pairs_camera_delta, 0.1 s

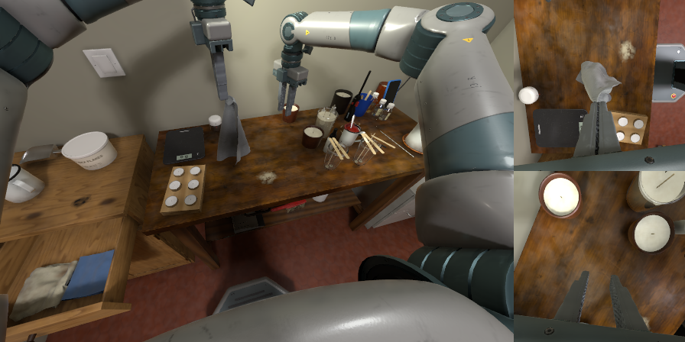R 112 -249 697, 0 64 77, 55 64 -53, 36. L -96 -217 483, 0 64 77, 38 71 -59, 1. Base. Head -14 50. Camera 676, 0 -63 -77

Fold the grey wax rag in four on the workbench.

R: position x=+0 y=+0 z=+0 | L: position x=+6 y=-39 z=-39 rotation rx=-0.1 ry=+3.8 rz=+4.7 grip=-1 | base forward=+0 left=+0 turn_left=+0.0 | head pan=+0.0 tilt=-0.1
